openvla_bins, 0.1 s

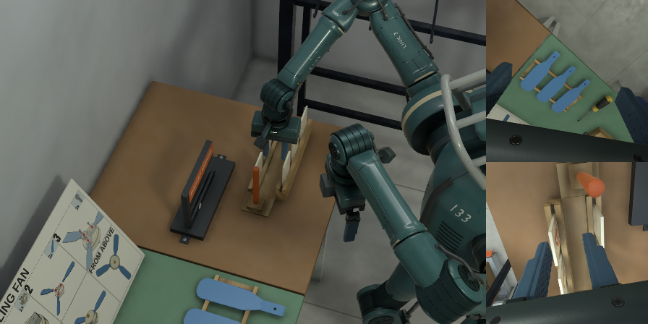R 79 -24 1987, 1 60 80, -97 -18 14, 34. L 191 95 1581, 1 60 80, 20 78 -59, 110. Base. Camera 2571, -1 -60 -80

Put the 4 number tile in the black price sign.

131 129 129 128 128 130 78 128 128 128 128 128 128 255 128 128 128
